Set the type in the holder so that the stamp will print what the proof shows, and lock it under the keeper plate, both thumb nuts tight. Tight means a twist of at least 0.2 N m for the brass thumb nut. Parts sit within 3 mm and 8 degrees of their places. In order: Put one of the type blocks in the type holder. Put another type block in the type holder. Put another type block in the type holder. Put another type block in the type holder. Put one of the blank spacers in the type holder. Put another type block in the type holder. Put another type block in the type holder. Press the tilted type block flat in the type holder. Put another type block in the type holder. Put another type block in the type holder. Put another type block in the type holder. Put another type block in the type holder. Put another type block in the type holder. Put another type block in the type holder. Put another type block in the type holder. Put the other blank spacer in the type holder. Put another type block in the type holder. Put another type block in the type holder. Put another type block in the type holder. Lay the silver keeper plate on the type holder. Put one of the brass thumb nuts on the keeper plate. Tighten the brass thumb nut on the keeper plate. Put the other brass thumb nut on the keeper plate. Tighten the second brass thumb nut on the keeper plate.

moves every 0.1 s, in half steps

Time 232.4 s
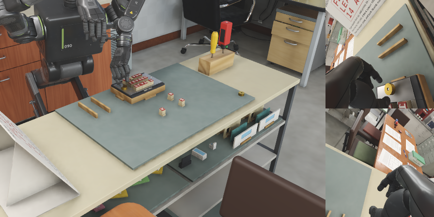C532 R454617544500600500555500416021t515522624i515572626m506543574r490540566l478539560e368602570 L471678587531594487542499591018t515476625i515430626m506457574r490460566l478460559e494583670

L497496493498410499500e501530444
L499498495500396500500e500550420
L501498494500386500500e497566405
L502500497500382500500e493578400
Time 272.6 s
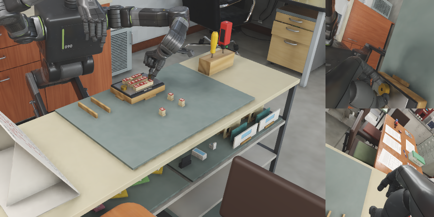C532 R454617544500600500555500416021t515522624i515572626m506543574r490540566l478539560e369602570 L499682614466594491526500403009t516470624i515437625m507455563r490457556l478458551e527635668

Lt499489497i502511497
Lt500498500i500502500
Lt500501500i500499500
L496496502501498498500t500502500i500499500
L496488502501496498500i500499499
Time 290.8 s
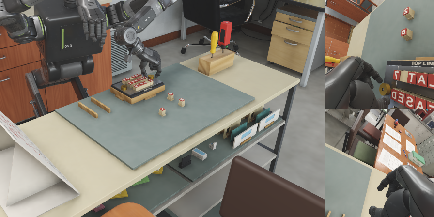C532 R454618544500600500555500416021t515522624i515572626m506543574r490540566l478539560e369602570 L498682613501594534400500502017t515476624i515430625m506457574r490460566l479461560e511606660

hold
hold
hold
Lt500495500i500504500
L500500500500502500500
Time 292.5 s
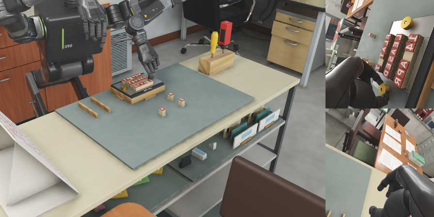C532 R454618544500600500555500416021t515522624i515572626m506543574r490540566l478539560e369603570 L498682613533594507483499599009t516470624i516436625m506456566r490460559l479461554e526612693

L499498506500596500500
L499498506499582502500
L500498504499574502500t500482494m500499498r500499499l500499499
L500498504500572500500t499484495i502515495e508542537
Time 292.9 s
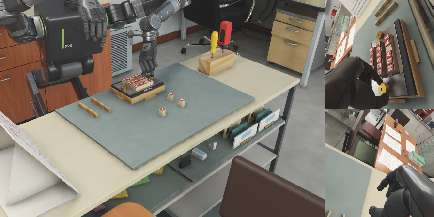C532 R454617544500600500555500416021t515522624i515572626m506543574r490540566l478539560e369602570 L498682614531594486542500591009t516470624i515436625m506456564r490459557l479460552e529622710

L501498503500572500500t499490498i501509498l500499499e511552521
L501498503500574500500t498493498i501506498r499499499l500499499e514558508
L502498504500576500500t498491498i501507498e513552489
Re501496503 L502498504501584498500t499489497i502510497r499499499e512548472
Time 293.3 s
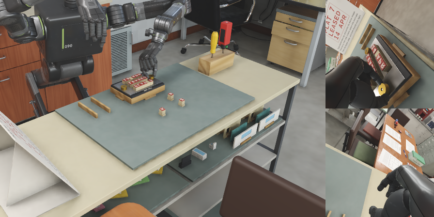C532 R454617544500600500555500416021t515522624i515572626m506543574r490540566l478539560e369603570 L498682614520594473581500559010t516470624i515435625m506455563r490458556l478458551e531633713

L502496501500592500500t499488496i502513496e512544453
L503496502500602500500t500486496i503515496r500499500
L503498502500612500500t500484495i503516495
L503498499501618498500t500483495i503518494
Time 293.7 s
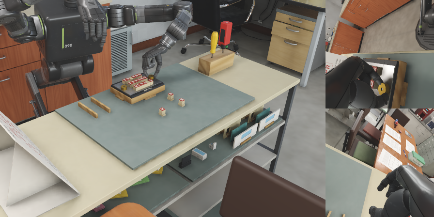C532 R454617544500600500555500416021t515522624i515572626m506543574r490540566l478539560e368602570 L498682614498594466600500494009t516470624i516436625m506455563r490457556l478458551e533639701

L502498497501620498500
L502498497501620498500e481488378
L502498497501622498500
L500496496502616497500e465482388
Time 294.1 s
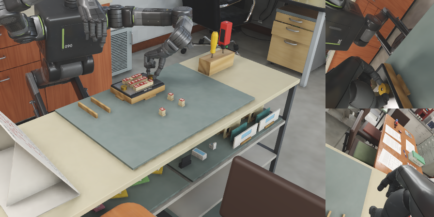C532 R454618544500600500555500416021t515522624i515572626m506543574r490540566l478539560e368602570 L499682614473594478563500422009t516470624i516436625m506455563r490457556l478458551e530638678

L499496495502606497500e460456408
L498496496502592497500e455424428
L498496499502556497500e466438456
hold
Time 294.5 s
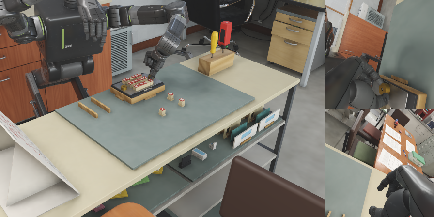C532 R454617544500600500555500416021t515522624i515572626m506543574r490540566l478539560e368601571 L498682613465594497508500400009t516470624i516436625m506455563r490457556l478458551e523628664

hold
hold
Lt498483494i502517494
Lt499492498i501508498
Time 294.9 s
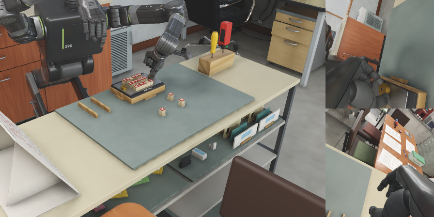C532 R454618544500600500555500416021t515522624i515572626m506543574r490540566l478539560e368602570 L499682613466594498507500400009t516470624i516436625m506455563r490457556l478458551e523627664

Lt501500500i501500500
L498494503498498499500t500501500i500499500
L499490502498496499500t500501500i500498500
L499480502500492500500t500501500i500498500
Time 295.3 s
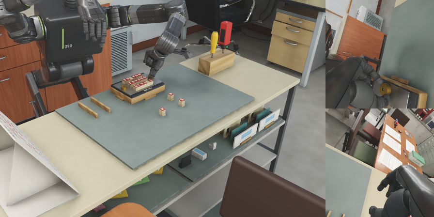C532 R454617544500600500555500416021t515522624i515572626m506543574r490540566l478539560e368602570 L498681614466594497508500400012t517472624i516434625m506455563r490457556l478458551e523627664

L499470502500482500500t500502500i500497500
L497474505500446500500t500503500m500501503r500501502l500501501e512488533
L498484508500408500500t499503500i499498500m500501506r500500504l501503503e527494568
L497494510500388500500r500501504l500501504e533498592
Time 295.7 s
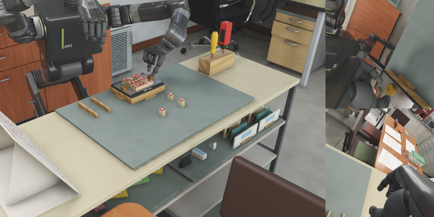C532 R454617544500600500555500416021t515522624i515572626m506543574r490540566l478539560e368602570 L498677614471594483550500414016t516475624i516431625m506456567r490457559l478460553e526625672

L495496509500384500500m500500506r500503504l501501503e531502603
L494498506500382500500t499501500i500499500m500500502r500502504l501501506e527504610
L492496505499384502500m500500502r500501505e516506615
L491496504499382502500m500500502e508504613
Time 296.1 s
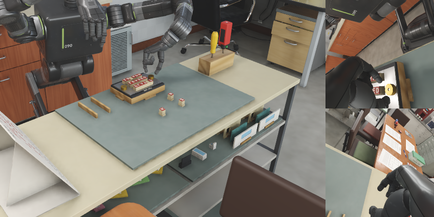C532 R454617544500600500555500416021t515522624i515572626m506543574r490540566l478539560e368602570 L498677614493594468597499477017t515476624i515430625m506457571r490460564l479461559e530625693

L490498501499382502500m500501503e501502606
L491498499497392501500m500500502r500500501e494496583
L491498499497402501500m500500502e489486564
L492496498498412499500
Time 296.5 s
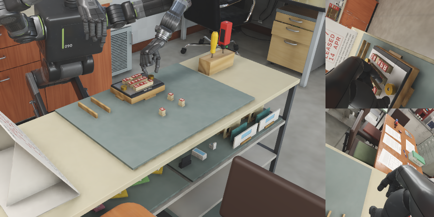C532 R454617544500600500555500416021t515522624i515572626m506543574r490540566l478539560e368602570 L498677614516594471588499548017t515476624i515430625m507457574r490460566l479461559e529624711

L492496498498422499500
L492496498500430500500e493480507
L494498499499430502500e499494497
L495498497499428502500e504502482
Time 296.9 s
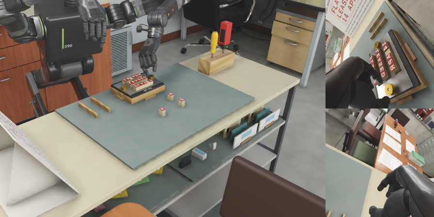C532 R454617544500600500555500416021t515522624i515572626m506543574r490540566l478539560e368602570 L498677614528594483554499584017t515476624i515430625m507457574r490460566l479461559e528620713

L495498497498426499500e507506462
L496496495498424499500e507506443
L497496493498412499500e504500416
L498496492500396500500
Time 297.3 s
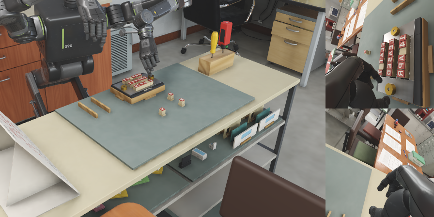C532 R454618544500600500555500416021t515522624i515572626m506543574r490540566l478539560e369602570 L498677614533594501500499600017t515476624i515430625m507457574r490460566l479461559e529621703

L500496493500386500500
L500496493499382497500e457442364
L500500496501382498500e444444372
L502504497501384498500
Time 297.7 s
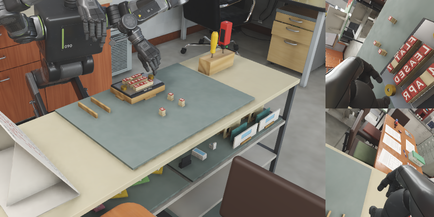C532 R454618544500600500555500416021t515522624i515572626m506543574r490540566l478539560e368602570 L498677613522594524428500569017t515476624i515430625m507457574r490460566l479461559e522611678

L503510499501406498500e457486413
L502520501503432499500e468494438
L502520504503462499500e475490464
L501516503501484498500e483486482
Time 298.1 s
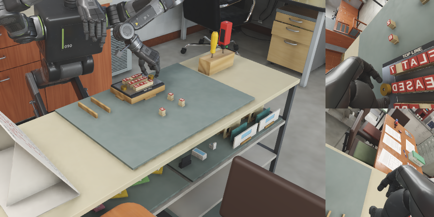C532 R454618544500600500555500416021t515522624i515572626m506543574r490540566l478539560e368602570 L498681613511594532406500534017t515476624i515430625m507457574r490460566l479461559e516609665

hold
L499500502500500500500
L499498502
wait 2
Lt500496500i500504500
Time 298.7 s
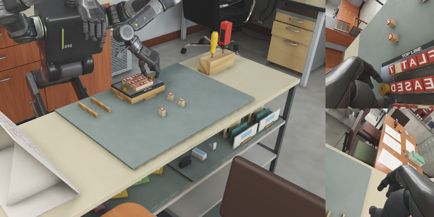C532 R454617544500600500555500416021t515522624i515572626m506543574r490540566l478539560e368602570 L498682613511594532406500534017t515476624i515430625m507457574r490460566l479461559e515608664

L499498502500502500500t500495500
Li500504500
L499498502500504500500t500496500i500505500
L499498502500506500500t500498499i500502499
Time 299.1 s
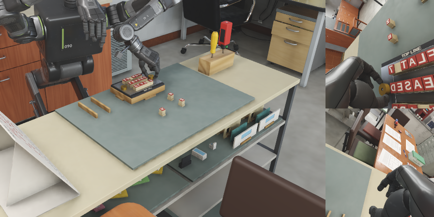C532 R454617544500600500555500416021t515522624i515572626m506543574r490540566l478539560e368602570 L498682613512594532406500535012t515472625i515434626m507457574r490460566l479461559e515608664

L499498502500516500500t500490497i501509497m500499498r500500498l500499499
L496498502500550500500t501483495i502516495m500500497r500500497l501500497
L495498504500588500500t501480494i502518494m500500497e536504569
L494498506499610502500m500500497r500500497l501500497
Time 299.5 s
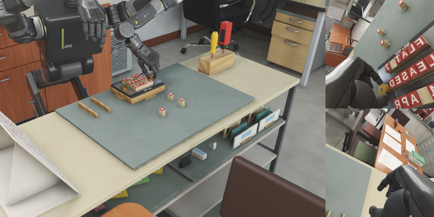C532 R454618544500600500555500416021t515522624i515572626m506543574r490540566l478539560e368602570 L498682613521594527422499563010t516471624i515436625m507457571r490460563l479461557e518608671

L495498509499618502500t501480494m500500497r500500497e553532621
L497498510497616501500m500500497l500500498e550546636
L497498510498612499500m500500497r500500497l500500498e541558633
L498498508498602499500e528560615
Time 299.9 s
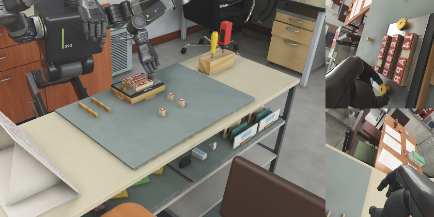C532 R454618544500600500555500416021t515522624i515572626m506543574r490540566l478539560e368602570 L497682613534594504491499600009t516471624i515436625m507456568r490460560l479461554e527616696

L500498507499590502500t501481494m500500497r500499497l500499498e514548593
L501498505499582502500
L501498505499578502500i503518494m500500497r500499498l500499498
L502498504499576502500e506542529
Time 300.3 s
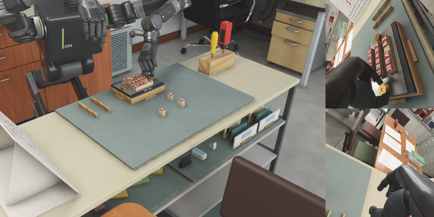C532 R454617544500600500555500416021t515522624i515572626m506543574r490540566l478539560e368602570 L497682614530594484549499587009t516470624i515436625m507456565r490459557l479460552e529624711

L503498502500574500500e511550513
L503498502500576500500t500482494m500499499r500499499l500499499e515556495
Re503500499 L503498502500580500500e512556480
L503498502500586500500e511546462
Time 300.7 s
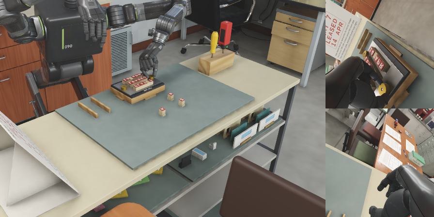C532 R454618544500600500555500416021t515522624i515572626m506543574r490540566l478539560e369602570 L498682614518594471586499551010t517470624i515435625m507456563r490458556l478459551e531635712

L503498502502598501500t499482494r499499499l500499500
L503498499502610501500
L504498498502616501500
L504498498502618501500e494502386
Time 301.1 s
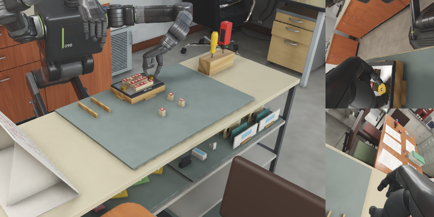C532 R454618544500600500555500416021t515522624i515572626m506543574r490540566l478539560e368602570 L498682614494594467598499481009t516470624i515435625m507455563r490457556l478458551e533639698

L502498497502618501500
L500496496500616500500e476486378
L499496495501608498500
L498496496501598498500e468486406
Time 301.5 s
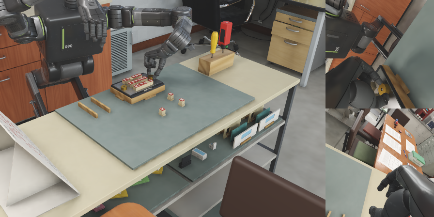C532 R454618544500600500555500416021t515522624i515572626m506543574r490540566l478539560e369602570 L499682614471594480556499417009t516470624i515436625m507455563r490457556l478458551e530638676

L495498497501578498500e470474430
L496496500502542497500
Lt497482494
hold
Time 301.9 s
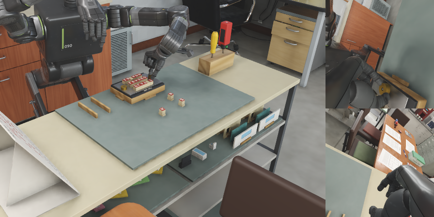C532 R454617544500600500555500416021t515522624i515572626m506543574r490540566l478539560e368602570 L498682614467594491524499403009t517470624i515436625m507455563r490457556l478458551e526634668

hold
Lt497486496i503514496
Lt499495499i501505499
L498496503500498500500t500501500i500499500
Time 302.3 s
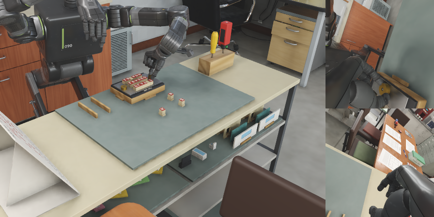C532 R454617544500600500555500416021t515522624i515572626m506543574r490540566l478539560e368602570 L499682614467594492524500403010t517471624i516436625m507455563r490457556l478458551e526634667

L499492502t500501500
L497480501500492500500t500501500i500498500
L496468502501480498500t500501500i500498500
L495472504503444495500t500503500i500497500m500500502r500501502l500501501e512486538
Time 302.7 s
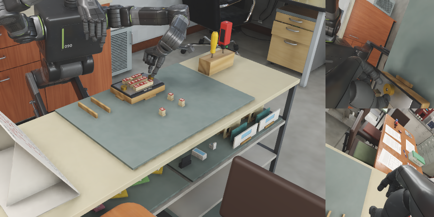C532 R454617544500600500555500416021t515522624i515572626m506543574r490540566l478539560e368602570 L498678614469594489535500406013t517473624i515434625m507455563r490457556l478458551e526633669

L494482506504406493500t499503500i500497500m500501506e522488567
L494492506507386493500t498503500r500500505l500501504e526496588
L494496506507378493500m499500506r500501504l501502506e523500596
L493498503508378495500i500499500m499500506r500501507e516494596
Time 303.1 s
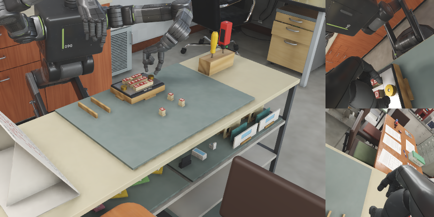C532 R454617544500600500555500416021t515522624i515572626m506543574r490540566l478539560e368602570 L498677614490597476591499457017t516476624i515431625m506456570r490459561l478460556e531631684

L493498500508376498500m500500502l501500503
L494496499509378501500m500500502r500501503l501500502
L495496497510380503500m500500502r500500502e502494578
L495496497507388504500
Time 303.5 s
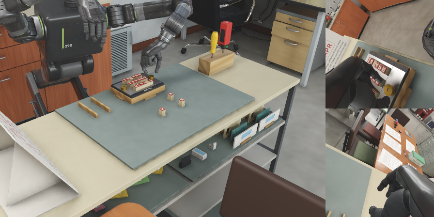C532 R454617544500600500555500416021t515522624i515572626m506543574r490540566l478539560e368602570 L498677614508598483592500538018t516476624i515430625m506457573r490460565l479461559e532630702

L495496497505394503500l500500501e491476553
L497498498504402505500
L498498496503408507500e489470522
L497496498503414507500
